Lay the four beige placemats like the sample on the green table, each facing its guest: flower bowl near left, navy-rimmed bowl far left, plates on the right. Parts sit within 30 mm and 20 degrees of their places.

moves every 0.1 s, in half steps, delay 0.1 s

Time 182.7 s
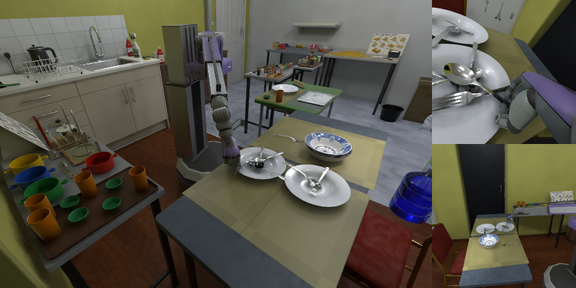C533 R519648439516598508515505401000t518534604i519561604m507536586r491531578l481532570e501591486

Rt500501500i500495499
Rt500502500i500496499
Rt500503500i501496499
Ri500499500
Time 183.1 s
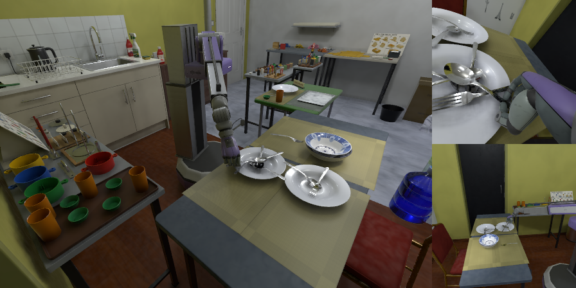C533 R519648439516598508515505401000t518536604i519556603m507536586r491531578l481532570e501591486

Rt500502498i500498498r500500499l501500500
Rt500503498i500497498m500499497r500499496l501500497
R500496502t501504497i501495497m500498496l502499496
R500492502m500498496r500499496
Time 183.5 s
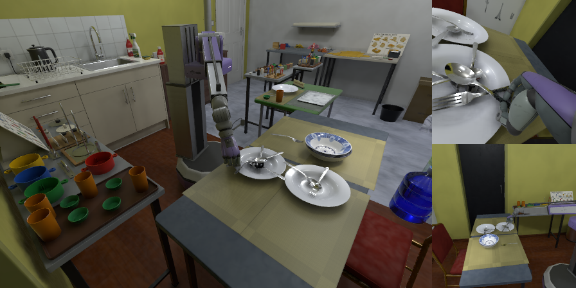C533 R519648439516598508515505401000t518537604i519556603m507535585r491531576l482532568e501590486

R500480502m500499496r500499496l501500497
R500466500
R500450500m500500497r500499496
R500442500
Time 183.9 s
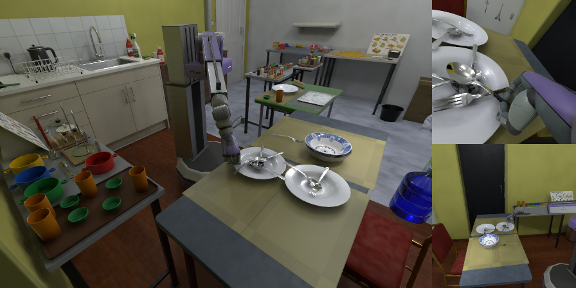C533 R519645439516598508515505401000t518537604i519556603m507534581r492530573l482531565e501588486

R500450502
R500464502
R500482502
hold
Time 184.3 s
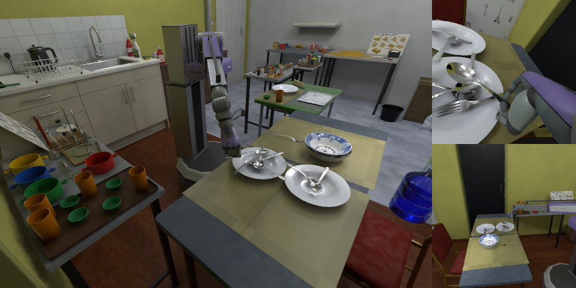C533 R519636439516598508515505401000t518537604i519556603m507534579r492529571l482531564e501580486

hold
B500499500
B503491500
B507478500
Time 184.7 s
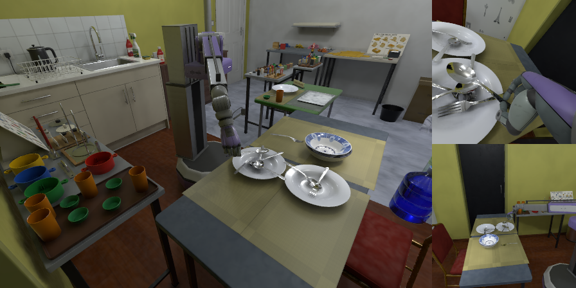C533 R519634438516598508515505401000t518537604i519556603m507534579r492529571l482531564e501579485

B512463500
B515452500
B516448500
B516450499
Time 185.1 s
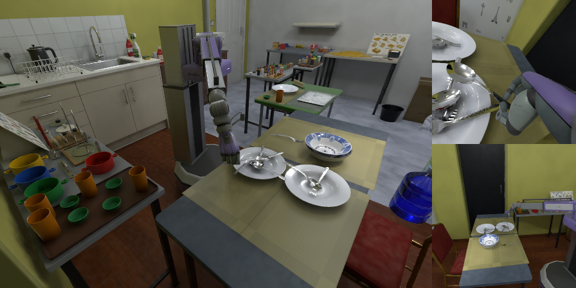C533 R516635419516598508515505401000t518537604i519556603m507534579r492529571l482531564e497579467

B513458499
B509472500
B504487500
hold
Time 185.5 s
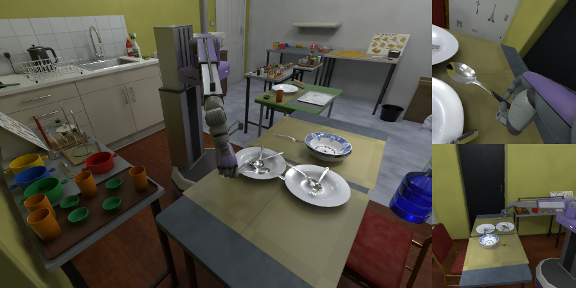C533 R513635405516598508515506401000t518537604i519556603m507534579r492529571l482531564e495579454

hold
hold
hold
hold
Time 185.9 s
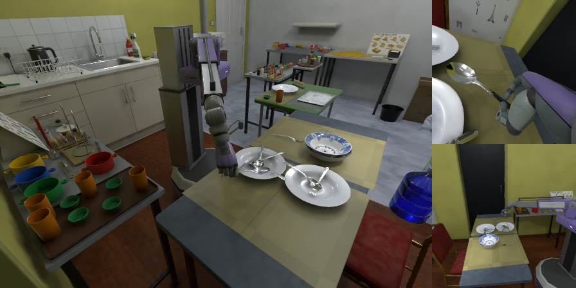C533 R513635406516598508515505401000t518537604i519556603m507534579r492529571l482531564e495579454

hold
hold
R507498513500502500500
R517500527500506500500
R531502554500512498500
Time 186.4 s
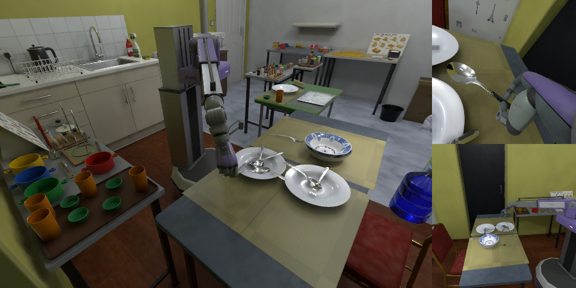C533 R515635408516598508513505401000t518537604i519556603m507534579r492529571l482531564e496579456

R544504574500518498500
R557506593500522498500
R563506602500524500500
R567506607500524498500
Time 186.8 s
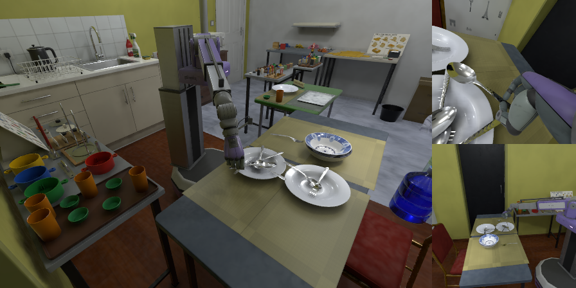C533 R525637424518598505500505400000t518537604i519556603m507534579r492529571l482531564e508580474

R567508607501524498500
R567508607501526498500
R564508606501526498500
R564508606500526498500
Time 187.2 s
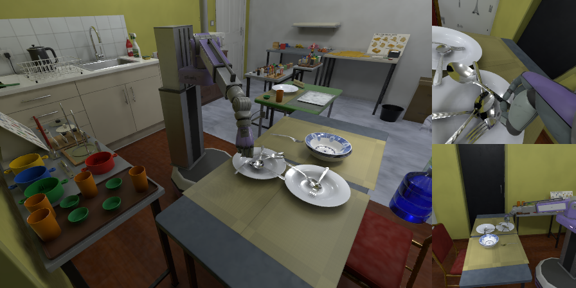C533 R538638445520598501482505402000t518537604i519556603m507534579r492529571l482531564e521581495

R566508606500524498500
R569506607500526498500
R566508606501526498500
R564508606501526498500
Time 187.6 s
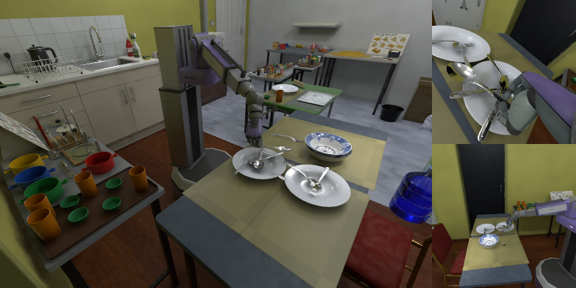C533 R552640466521598497466504406000t518537604i519556603m507534579r492529571l482531564e535583515

R566508606501524498500
R566508606499524496500
R566510604501524498500
R561514601501524498500
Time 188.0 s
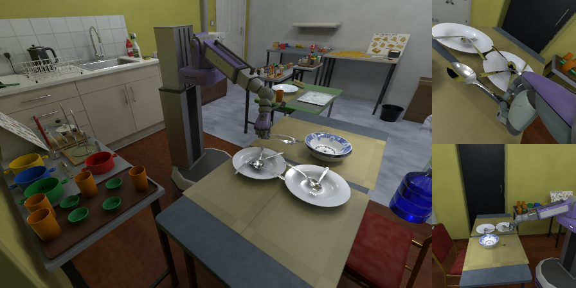C533 R565642486521597493451504413000t518537604i519556603m507534579r492529571l482531564e549584533

R556520589501522498500
R543532568501518498500
R530544546501512498500
R516546523
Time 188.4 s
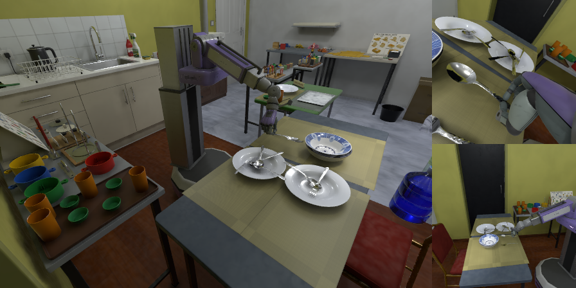C533 R573647499521597490441504420000t518537604i519556603m507534579r492529571l482531564e558587543

R506542509
R500530500
R498516499t500503498l501500500
R498506500t500501500i500499499m500500501r500501500l501500502
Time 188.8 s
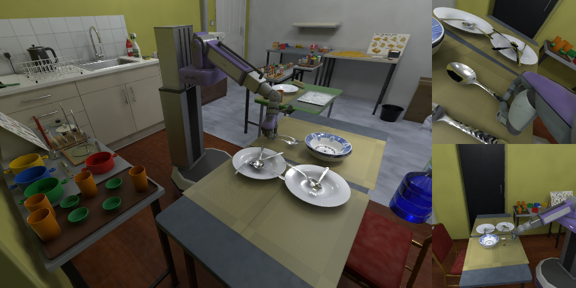C533 R575654501521597490440505420000t518537604i519556603m507534579r492529571l482531564e560594545

Rt500497500i499504501m500501505r500501503l500500504
Rt500494500i499508502m500501506l500501506
Ri499509502m499501505r500501503l500501506
Rm499501503r500501503l500501502
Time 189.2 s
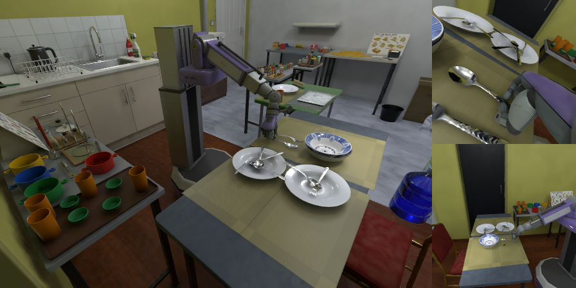C533 R575655501522597490440505420000t518533604i519561604m507535584r492530575l482531568e560594545

Rm500501502l500501502
Rr499500501
hold
hold
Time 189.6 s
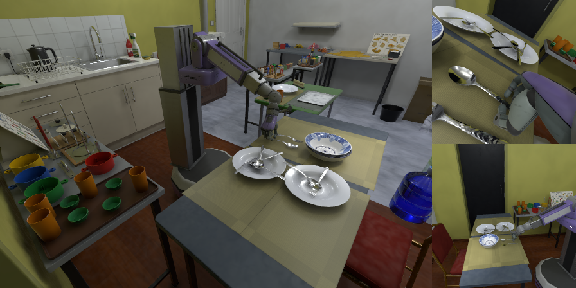C533 R575655501522597490440505420004t518531605i518565605m507536586r491531578l482532570e560594545

hold
hold
R498500499
hold
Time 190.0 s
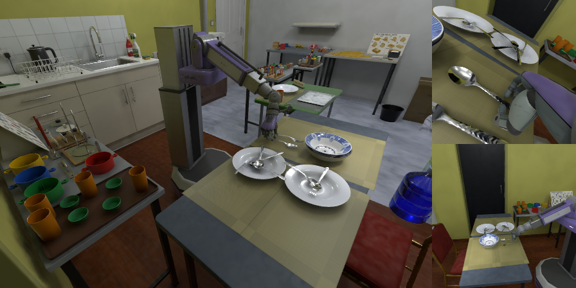C533 R575655501522597490440505420005t518531605i518565605m507536586r491531578l481532570e560594545

R498500499
hold
hold
R498490500
R498482500
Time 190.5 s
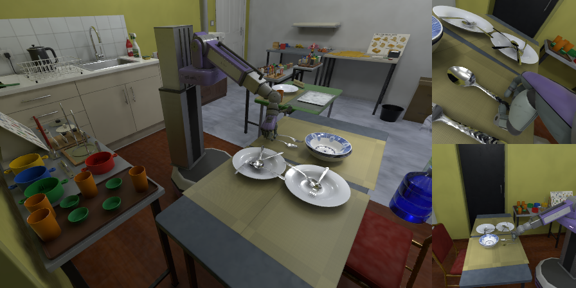C533 R574654501522597490440505420005t518531605i518565605m507536586r491531578l481532570e560594545

R498468499500502502500
R497460495500506502500t500499499
R493456489500514502500
R488460482502520501500
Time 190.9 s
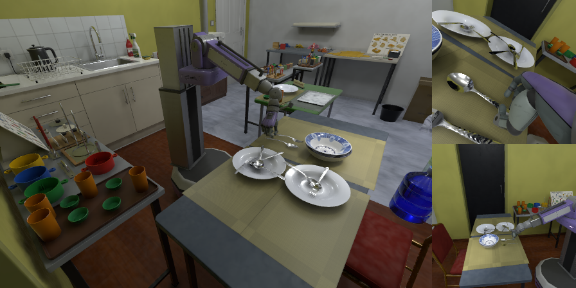C533 R574648500520597490438505422005t518531604i518565605m507536586r491531578l481532570e560590544

R484470475502528501500
R480480470502536501500
R478486466503540503500
R478490466505540503500
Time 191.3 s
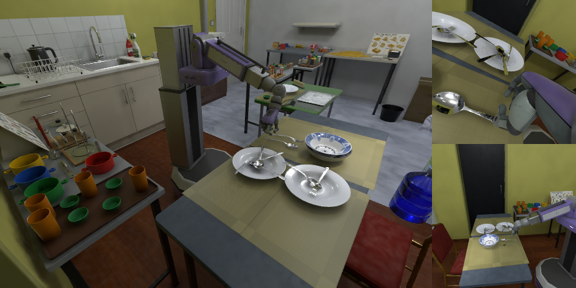C533 R571643495517598487423505437005t518530604i518565605m507536586r491531578l481532570e563585539

R478490466505540503500
R477488464505540503500
R477488464505540503500
R478490466505540503500
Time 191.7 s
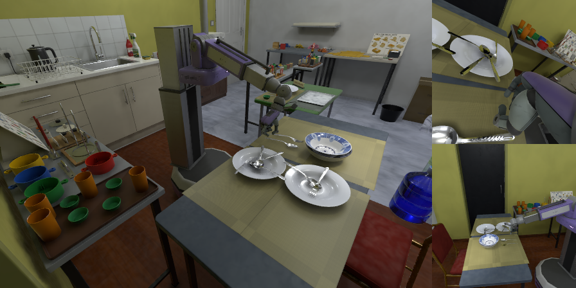C533 R565641488511599487407506463005t518530604i518565605m507536586r491531578l481532570e567583525

R478490466505540503500
R475490465505540503500
R475490465504540501500
R475488465504540501500
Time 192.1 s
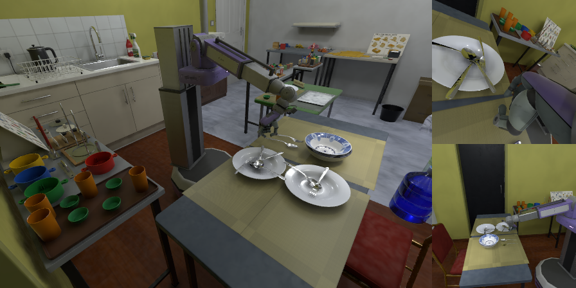C533 R561639481506599488401505490005t518530604i518565605m507536586r491531578l481532570e568582512

R477488464504540501500
R478488466504540501500
R478492470504536499500
R481492474504530499500
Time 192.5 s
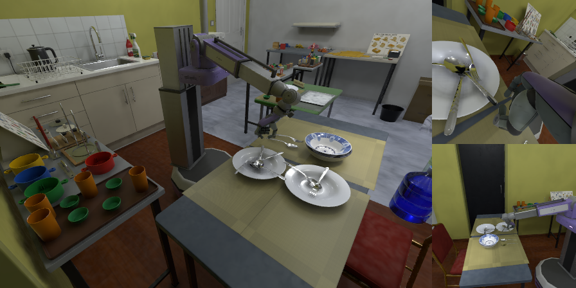C533 R557637475503599489401505514005t518530604i518565605m507536586r491531578l481532570e568580501

R486494483502520500500
R491494490502514500500
R495496495
hold
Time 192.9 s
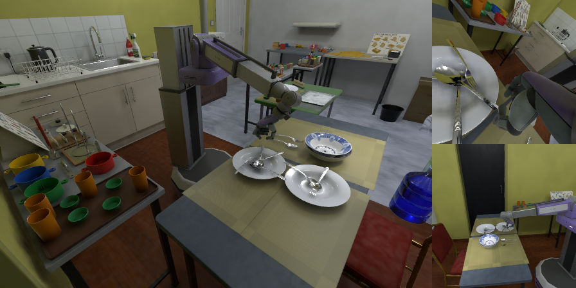C533 R554636472503599490404505528005t518530604i518565605m507536586r491531578l481532570e566580493

R500498500500500500500
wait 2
R497508497
R493516489500502500500
R491530480
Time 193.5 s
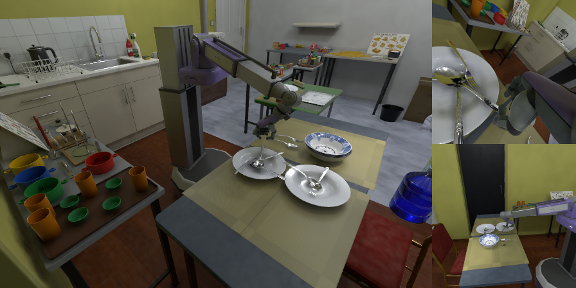C533 R554637471502600491404505528005t518530604i518565605m507536586r491531578l481532570e566581491

R490540476500502500500
R491544480
R493538487500502500500
R497526495
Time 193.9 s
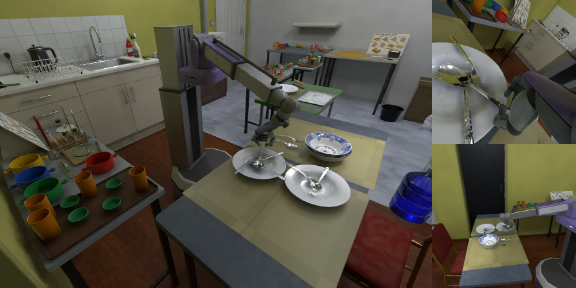C533 R552645467502600491405505529005t518530604i518565605m507536586r491531578l481532570e565588487

R500518498
hold
hold
hold
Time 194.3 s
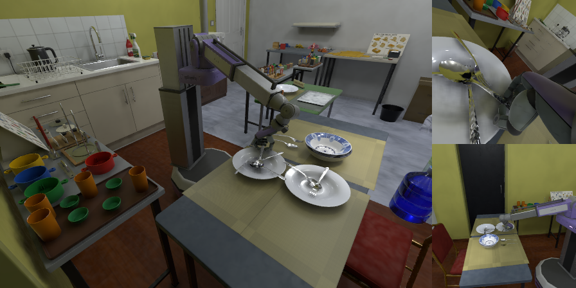C533 R552648466502600491405505530005t518530604i518565605m507536586r491531578l481532570e565590486

Rt500503500i500497499
Rt499505500i500495499
Rt500504500
Rt500503500i501496499
Ri501496499
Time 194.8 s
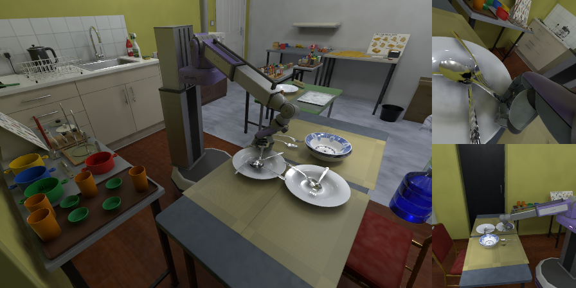C533 R552648467502600491405505530000t517534604i519560604m507536586r491531578l481532570e565590486

Rt500502500i501496499
Rt500503500i500496499
Rt500501500i499500500
Rt500502498i500498499m500500499r500500499l501500500
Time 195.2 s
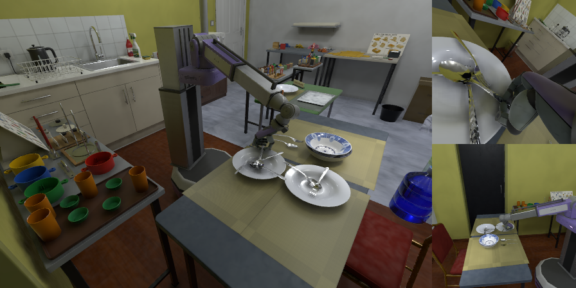C533 R552648467502600491405505530000t517536604i519557603m507536586r491531578l481532570e565590486

Ri501497499m500499496r501499496l501499497
R498498500t501504498i501496498m500498496
R498496500t500503499m500498496r500499496l501499496
R498486500m500499496r500499496l501500497
